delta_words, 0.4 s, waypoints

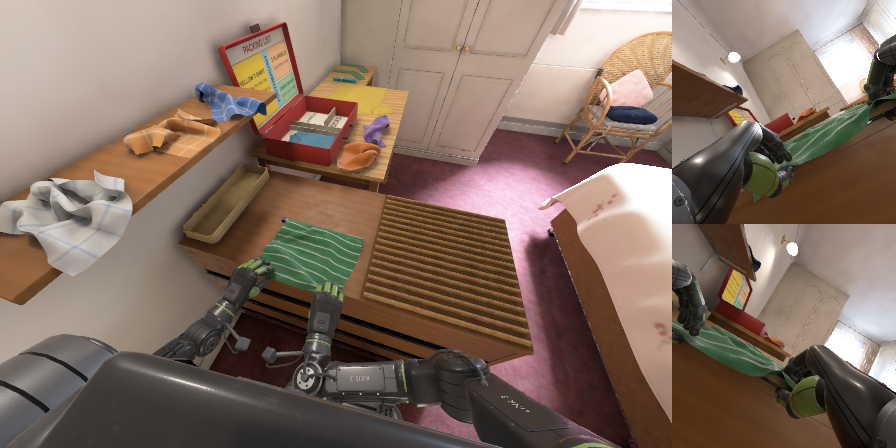R -37 620 265, 5 64 76, 19 -76 63, 1, tips 16 44 121, 21 57 124, 4 61 124, -12 68 121, -27 60 109. L -201 618 321, 42 62 67, -19 78 -60, 8, tips 16 -38 122, 21 -59 124, 4 -64 124, -12 -69 121, -28 -62 109. Base. Head 12 50. Camera 1314, 0 77 64, 100 0 0

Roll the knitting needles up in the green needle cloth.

R left 1 up 5 tipnear 2 tipleft 1 close 1t501509496i499494498m500497500r500499500l500498500 L up 5 tipnear 3 tipleft 1 close 5t499500502i500505501m500507501r499511500l500506500 B500500500 E499500
